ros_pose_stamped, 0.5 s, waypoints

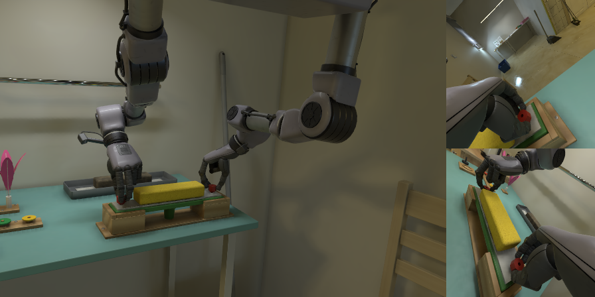R 415 -143 94, 9 0 -100, 78 62 7, 22, tips 14 28 124, 22 65 125, 5 64 125, -12 43 56, -28 39 51. L 417 138 94, -7 -6 -100, 100 2 -7, 21, tips 16 -28 124, 22 -65 126, 5 -64 125, -12 -43 56, -28 -40 51. Base. Camera -503 423 431, 82 -53 -20, -53 -85 7
right_pose: {position: {x: 0.4149, y: -0.1428, z: 0.0941}, orientation: {x: 0.437, y: 0.898, z: 0.021, w: 0.039}}
right_gripper: {position: 0.0215}
right_thumb: {thumb_x: 0.0141, thumb_y: 0.0282, thumb_z: 0.1245}
right_index: {index_x: 0.0221, index_y: 0.0653, index_z: 0.1254}
right_middle: {middle_x: 0.0050, middle_y: 0.0641, middle_z: 0.1255}
right_ring: {ring_x: -0.0118, ring_y: 0.0427, ring_z: 0.0555}
right_little: {little_x: -0.0276, little_y: 0.0394, little_z: 0.0514}
left_pose: {position: {x: 0.4175, y: 0.1379, z: 0.0945}, orientation: {x: -0.697, y: -0.715, z: 0.046, w: 0.007}}
left_gripper: {position: 0.0212}
left_thumb: {thumb_x: 0.0155, thumb_y: -0.0284, thumb_z: 0.1244}
left_index: {index_x: 0.0221, index_y: -0.0652, index_z: 0.1259}
left_middle: {middle_x: 0.0050, middle_y: -0.0640, middle_z: 0.1253}
left_ring: {ring_x: -0.0118, ring_y: -0.0426, ring_z: 0.0557}
left_little: {little_x: -0.0277, little_y: -0.0401, little_z: 0.0505}
base: {forward: 0.0000, left: 0.0000, turn_left: 0.000}

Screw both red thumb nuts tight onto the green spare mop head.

right_pose: {position: {x: 0.4162, y: -0.1429, z: 0.1055}, orientation: {x: 0.037, y: 0.998, z: 0.033, w: 0.028}}
right_gripper: {position: 0.0334}
right_thumb: {thumb_x: 0.0152, thumb_y: 0.0219, thumb_z: 0.1242}
right_index: {index_x: 0.0232, index_y: 0.0719, index_z: 0.1255}
right_middle: {middle_x: 0.0050, middle_y: 0.0710, middle_z: 0.1255}
right_ring: {ring_x: -0.0117, ring_y: 0.0415, ring_z: 0.0613}
right_little: {little_x: -0.0275, little_y: 0.0377, little_z: 0.0562}
left_pose: {position: {x: 0.4162, y: 0.1380, z: 0.1051}, orientation: {x: -0.358, y: -0.933, z: 0.042, w: -0.011}}
left_gripper: {position: 0.0329}
left_thumb: {thumb_x: 0.0154, thumb_y: -0.0224, thumb_z: 0.1241}
left_index: {index_x: 0.0226, index_y: -0.0714, index_z: 0.1250}
left_middle: {middle_x: 0.0050, middle_y: -0.0700, middle_z: 0.1252}
left_ring: {ring_x: -0.0117, ring_y: -0.0404, ring_z: 0.0630}
left_little: {little_x: -0.0267, little_y: -0.0375, little_z: 0.0563}
